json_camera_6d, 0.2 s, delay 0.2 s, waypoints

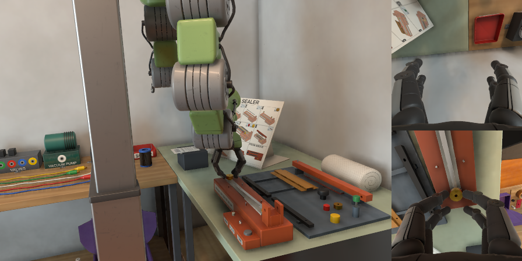R 113 147 1146, 5 98 22, -99 7 -7, 24, tips 19 -22 147, 18 18 145, -18 21 146, -18 -21 146. L -138 -211 1636, 3 89 46, -99 10 -13, 126, tips 18 74 147, 18 -74 147, -18 -74 147, -18 74 147. Base. Camera 472, -6 -97 -22
{"right": {"position": [0.113, 0.147, 1.146], "rotation": [0.087, 0.210, -0.974, -0.995, 0.069, -0.074], "gripper": 0.024, "thumb": [0.019, -0.022, 0.147], "index": [0.018, 0.018, 0.145], "middle": [-0.018, 0.021, 0.146], "ring": [-0.018, -0.021, 0.146]}, "left": {"position": [-0.138, -0.211, 1.636], "rotation": [0.159, 0.451, -0.878, -0.987, 0.100, -0.127], "gripper": 0.126, "thumb": [0.018, 0.074, 0.147], "index": [0.018, -0.074, 0.147], "middle": [-0.018, -0.074, 0.147], "ring": [-0.018, 0.074, 0.147]}, "base": [0.000, 0.000, 0.000]}

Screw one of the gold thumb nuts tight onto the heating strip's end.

{"right": {"position": [0.115, 0.148, 1.147], "rotation": [-0.025, 0.216, -0.976, -0.998, 0.048, 0.036], "gripper": 0.027, "thumb": [0.019, -0.022, 0.147], "index": [0.018, 0.020, 0.146], "middle": [-0.018, 0.021, 0.146], "ring": [-0.018, -0.021, 0.146]}, "left": {"position": [-0.139, -0.211, 1.637], "rotation": [0.161, 0.456, -0.876, -0.987, 0.098, -0.130], "gripper": 0.126, "thumb": [0.018, 0.074, 0.147], "index": [0.018, -0.074, 0.147], "middle": [-0.018, -0.074, 0.147], "ring": [-0.018, 0.074, 0.147]}, "base": [0.000, 0.000, -0.001]}
